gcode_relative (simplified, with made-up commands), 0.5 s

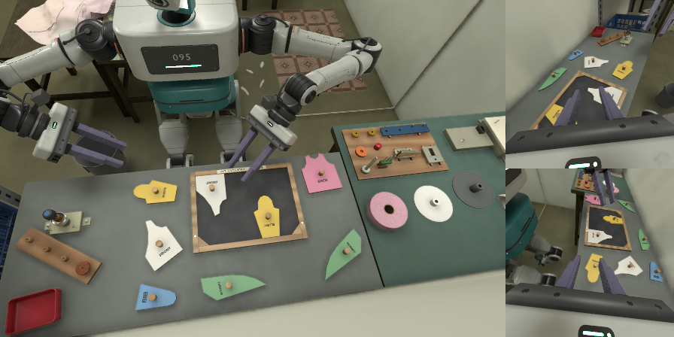R 389 -181 169, 9 72 -69, 100 -6 7, 45. L 459 129 153, 46 -62 -64, -80 -60 0, 45. Base. Camera 780 89 805, -44 11 -89, 13 99 5

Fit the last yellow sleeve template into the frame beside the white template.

T1 G91 G1 X41.3 Y48.0 Z-74.3 A-2.2 B2.6 C-4.0 S44.8
T2 G91 G1 X11.2 Y86.9 Z3.7 A0.2 B-0.1 C12.3 S45.2
